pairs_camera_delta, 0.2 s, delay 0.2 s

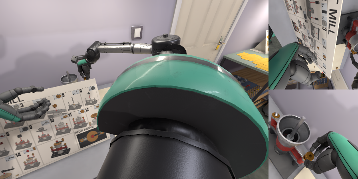R -290 -75 721, -8 78 63, -80 -42 42, 23, tips 20 25 125, 20 66 126, 1 59 125, -10 42 62, -22 40 56. L -312 22 404, 53 -36 77, 8 -88 -47, 30, tips 15 -24 124, 21 -69 126, 4 -69 125, -12 -70 122, -28 -72 109. Base. Head -73 38. Camera 565, 4 -78 -62

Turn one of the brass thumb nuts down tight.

R: position x=+0 y=+0 z=+0 grip=+5 thumb thumb_x=-13 thumb_y=-1 thumb_z=+0 index index_x=+13 index_y=-3 index_z=+0 middle middle_x=+9 middle_y=+9 middle_z=+0 ring ring_x=+0 ring_y=+0 ring_z=+0 little little_x=+0 little_y=+0 little_z=+0 | L: position x=+0 y=+0 z=+0 grip=+1 thumb thumb_x=+0 thumb_y=+0 thumb_z=+0 index index_x=+0 index_y=+1 index_z=+0 middle middle_x=+0 middle_y=+0 middle_z=+0 little little_x=+0 little_y=+0 little_z=+0
